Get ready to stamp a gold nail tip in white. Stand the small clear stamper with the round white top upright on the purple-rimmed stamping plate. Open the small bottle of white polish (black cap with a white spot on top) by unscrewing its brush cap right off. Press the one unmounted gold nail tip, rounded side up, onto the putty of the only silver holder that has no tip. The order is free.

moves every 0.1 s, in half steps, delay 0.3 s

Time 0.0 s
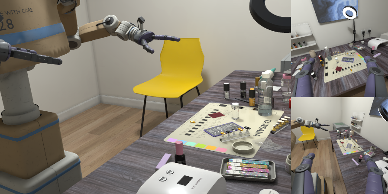C518 R431537462571534562564504423126t500426646i500574647e331529403 L513557582569521430427513432126t500575646i500426647e410547635

R498498501 L498498501
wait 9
R496502501 L497502499
R497514499e499516498 L497514499e499518498
R498532501e501534497 L498530501e501536497
R498546501e500544500 L498544501e501546497
R498548501e497544502 L498548501e499544496
R497542499e498542501 L498544501e499542496
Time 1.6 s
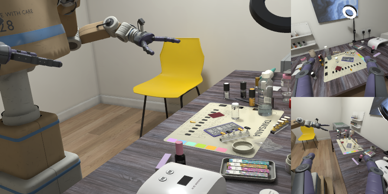C518 R431540462571534562564504423126t500426646i500574647e331530403 L513559582569521430427513432126t500575646i500426647e410548634

R498538501e499540498 L498540501e499542498
R498538501e501538497 L498536501e500540500
R498540501e499540498 L498538501e499542498
R497536499e499540498 L497536499e499540498
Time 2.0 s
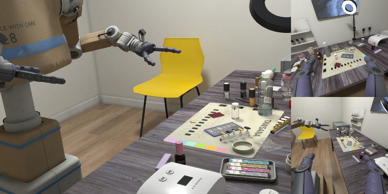C518 R431550462571534562564504423126t500426646i500574647e330539404 L513570582569521430427513432126t500575646i500426647e410558633

R496526501e502536496 L497526499e501538502
R497510502e504520495 L498510501e501524502
hold
L498496501
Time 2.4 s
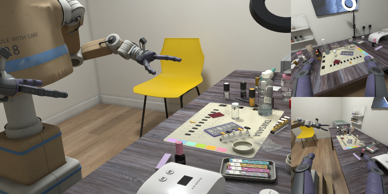C518 R431559462571534562564504423126t500426646i500574647e330550403 L513579582569521430427513432126t500575646i500426647e410568633

hold
hold
L500498500t500496500i500505500
L502496499501502502500t500488500i500512500
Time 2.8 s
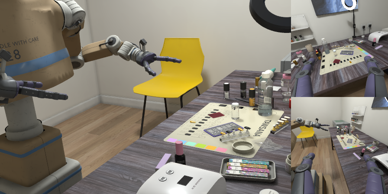C518 R431559462571534562564504423126t500426646i500574647e331550403 L513579582569521430427513432126t500575646i500426647e410570633

L507498496503502505500t500488500i500512500
L512500492506502508500t500490500i500511500
L519502485507502510500t500493500i500511500
L524504481509502513500t500495500i500511500
L531506474510504518500t500495500i500511500
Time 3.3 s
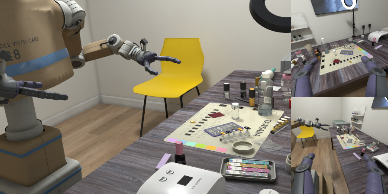C518 R431559462571534562564504423126t500426646i500574647e331550403 L514579582568523430427512433111t500564646i500436647e412569634

L535506469511504519500t500494500i500511499
L537508465511502519500t500493499i500511494
L535510459511500519500t500492500i500512490
R497498499 L534514458512498521500t500492499i500513485
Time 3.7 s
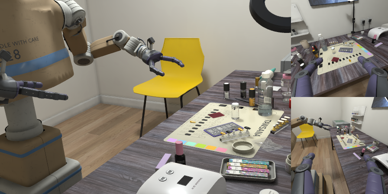C518 R431559462571534562564504423126t500426646i500574647e331550403 L519581577563533430424509436091t500557646i500449647e422567638

L531518457512496521500t500492496i500511489
L526524460511494519500t500492493i500510493
L523530463511490517500t500492490i500510498
L518538466509488513500t500488488i500506500
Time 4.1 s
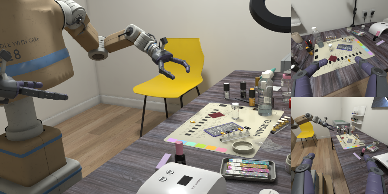C518 R431559462571534561564504423126t500426646i500574647e331550403 L527584569557548433423502436066t500547646i500465637e440563639

L514540467508486512500t500489491i500505500
L506542467508486509500t500492495i500504500
L504542466506488505500t500495498
L500542464505488504500t500495500
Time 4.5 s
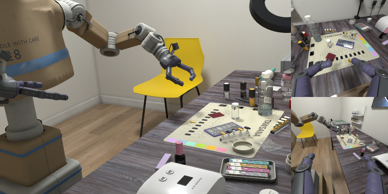C518 R431559462571534561564504423126t500426646i500574647e330550403 L533592561554560441427498431043t500535636i500476631e453560636

L499542462505488504500t500495500
L496540462505488504500t500496499i500502499
L494536463505488504500t500494497i500508496
L495530467505490504500t500499499i500503499
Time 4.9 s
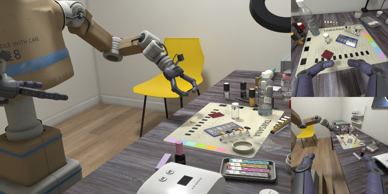C518 R431559462571534561564504423126t500426646i500574647e330550403 L535602553556566449434498425030t500526630i500480631e458565628

L494526473505492504500t500496498i500507497
L491520477504494502500t500500502i500495502
L492514481504496502500i500495502
L495508489
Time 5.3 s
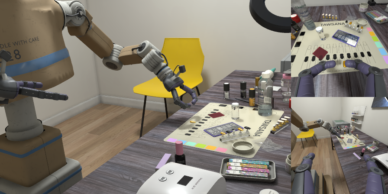C518 R431559462571534562564504423126t500426646i500574647e330550403 L534611545558570457442499419020t500521629i500485629e458573618

L498504494
hold
hold
hold
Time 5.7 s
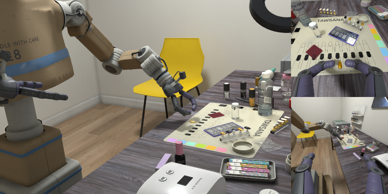C518 R431559462571534562564504423126t500426646i500574647e330550403 L533615541558572461444500417023t500520630i500481630e458575614

hold
hold
L497494502
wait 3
L498506501501498502500
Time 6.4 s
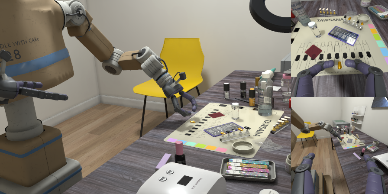C518 R431559462571534562564504423126t500426646i500574647e330550403 L533615541558572460444500417024t500520630i500480631e458575615

L499518503
L499526503502498499500e494504502
L499530506502498499500e492504503
L498528504e493504500
L498520501
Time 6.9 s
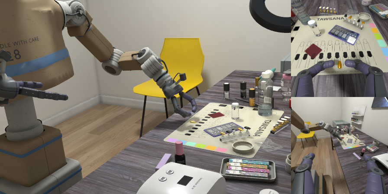C518 R431559462571534562564504423126t500426646i500574647e330550403 L533617542557572461444500417024t500520630i500480631e457576614

L498510501
hold
hold
hold
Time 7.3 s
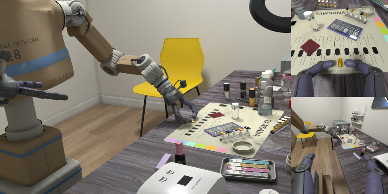C518 R431559462571534562564504423126t500426646i500574647e330550403 L533623542558572462445501416024t500520630i500480631e456577614

L498498501
L498500501
hold
L498502501
hold
Lt500494500i500505500
L499500503
hold
Lt500497500i500505500
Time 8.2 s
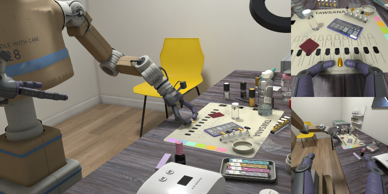C518 R431559462571534562564504423126t500426646i500574647e330550403 L533623542558572462445500416023t500520630i500480630e456577614

Lt500498500i500505500
Lt500498500i500505500
Lt500497500i500505500
Lt500497500i500505500
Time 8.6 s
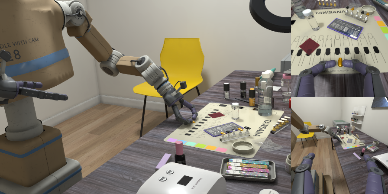C518 R431559462571534562564504423126t500426646i500574647e330550403 L533623542558572462445501416014t500515630i500484630e456577614

Lt500496500i500505500
Lt500500499i500502498
Lt500498498i500505496
hold
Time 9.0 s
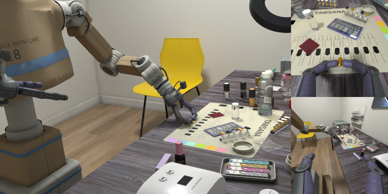C518 R431559462571534562564504423126t500426646i500574647e330550403 L533623542558572462445501416007t500513630i500489631e456577614

Lt500496499i500506498
hold
hold
hold
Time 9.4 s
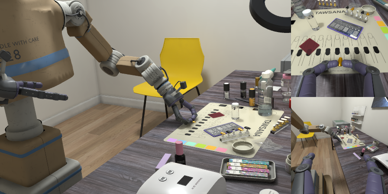C518 R431559462571534562564504423126t500426646i500574647e330550403 L533623542558572462445501416007t500513629i500490630e456577614

hold
hold
L499490503
L498478501500498500500
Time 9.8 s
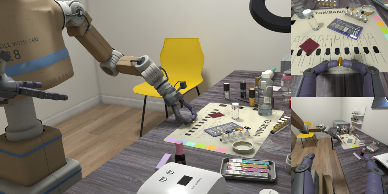C518 R431559462571534562564504423126t500426646i500574647e330550403 L533623542558572462445501416007t500513630i500490631e456577614

L502466496t500497498i500505497
L507464486500496500500t500498498i500503497
L519472463500488500500
L531478438500480500500i500503498
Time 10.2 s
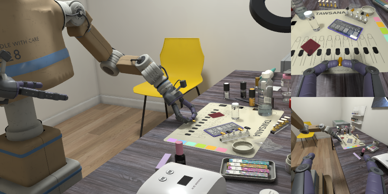C518 R431559462571534562564504423126t500426646i500574647e330550403 L533622542558572463445501416007t500513631i500490631e456577615

L541484421500474500500
L548486410499470498500e553492404
L549486404499468498500e563474397
L550484406499470498500i500504498e559462387
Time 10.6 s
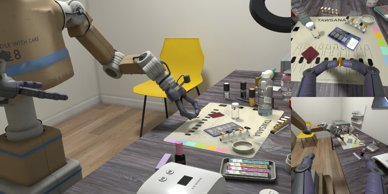C518 R431559462571534561564504423126t500426646i500574647e330550403 L539616532562572469455500411007t500513630i500490630e463579600

L545484414499472498500t500497498i500505498e546456386
L540486427499476498500e533454393
L528488449500482500500t500496498e519464417
L515492473500490500500e506478445
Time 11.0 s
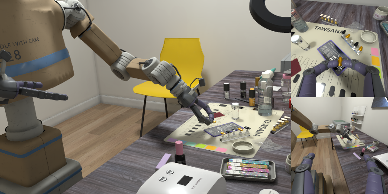C518 R431559462571534562564504423126t500426646i500574647e330550403 L548614515566572481473500404007t500513630i500490630e472574583

L507494488499494498500t500497498
L502496499t500498499i500504498
hold
hold
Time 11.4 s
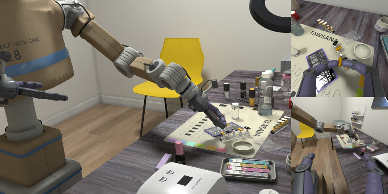C518 R431559462571534562564504423126t500426646i500574647e330550403 L555612503568573491486500401007t500513630i500490631e477567566

hold
hold
hold
hold
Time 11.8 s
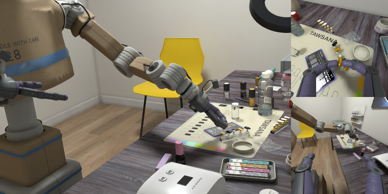C518 R431559462571534562564504423126t500426646i500574647e330550403 L555612502569572491487500401007t500513630i500490631e477566565

L508502502
L520506501
L525508498
L525512498
L514514500
L505512504
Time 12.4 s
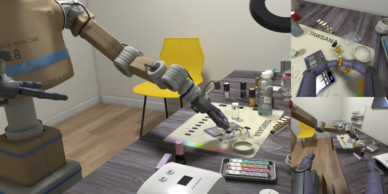C518 R431559462571534562564504423126t500426646i500574647e330550403 L557613502569572491487500401007t500513630i500490631e477565563

hold
hold
hold
L498498501
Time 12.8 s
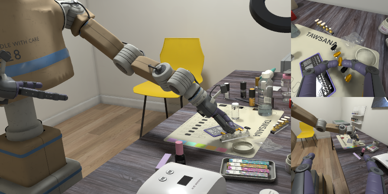C518 R431559462571534562564504423126t500426646i500574647e330550403 L561617502569572491488500401007t500513630i500490631e477563559

Li500503499
Lt500499500i500501500
Lt500501500i500499500
Lt500504500i500497500
Li500496500
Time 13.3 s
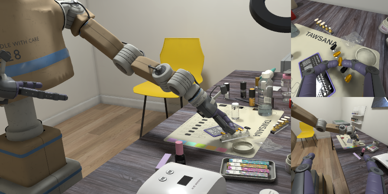C518 R431559462571534562564504423126t500426646i500574647e330550403 L561617502569572491487500401007t500513630i500490631e477563559

Lt500501500i500496500
hold
hold
L498494504
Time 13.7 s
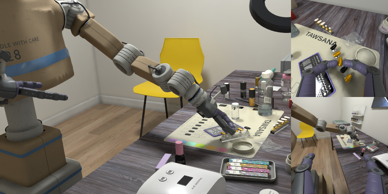C518 R431559462571534562564504423126t500426646i500574647e330550403 L561617502569572491487500401012t500516630i500488631e477563559

L498486504
L499478506
L499472520503500501500
L498472540
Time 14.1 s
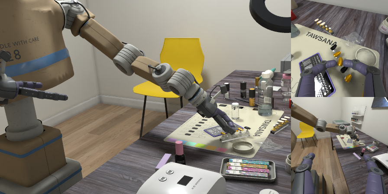C518 R431559462571534562564504423126t500426646i500574647e330550403 L561616502569572491487500401014t500515630i500485631e477563559

L498476557504502499500
L499476563504502499500
L500482553504500499500
L499488534
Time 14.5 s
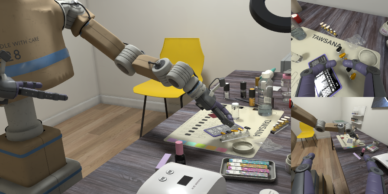C518 R431559462571534562564504423126t500426646i500574647e330550403 L561611507569572492487501401014t500515630i500485631e478565564

hold
hold
L498498501
hold
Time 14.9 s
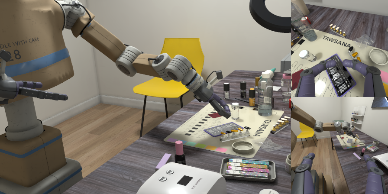C518 R431559462571534562564504423126t500426646i500574647e330550403 L561608517569572493487504401014t500515630i500485631e478568574

hold
Lt500507507i500493506
Lt500524515i500475515
Lt500543517i500460517
Lt500549509i500453510
Lt500533502
Lt500519497i500478497
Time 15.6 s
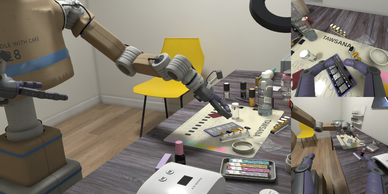C518 R431559462571534562564504423126t500426646i500574647e330550403 L561608517569572494487504401029t500523638i500478638e478568574

hold
hold
hold
Li500499500
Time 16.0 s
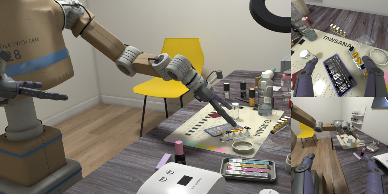C518 R431559462571534562564504423126t500426646i500574647e330550403 L561608517569572494487504401123t500571647i500432648e478568574

Lt500498500i500503500
L499500503t500487500i500513500
L499504503
L497508502t500489500i500511500
